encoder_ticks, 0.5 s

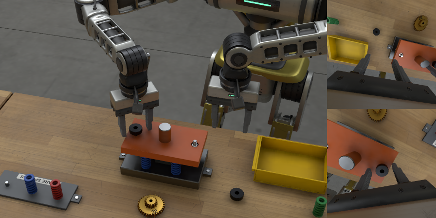R joints 85 43 -86 96 -93 91 -173, 471 -195 118, 0 0 -100, 71 -71 0, 58. L joints 113 18 -109 93 -68 78 78, 436 40 184, 0 0 -100, 15 -99 0, 62. Torso joints 385. Base. Camera 1308 252 972, -70 -31 -64, -40 92 -1
3020,2541,1069,3140,988,3084,84,58,3336,2255,803,3110,1273,2936,2930,62,385,0,0,2048

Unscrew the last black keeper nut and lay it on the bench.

3013,2541,1074,3140,981,3085,588,58,3333,2255,801,3111,1270,2933,2931,62,388,0,0,2048
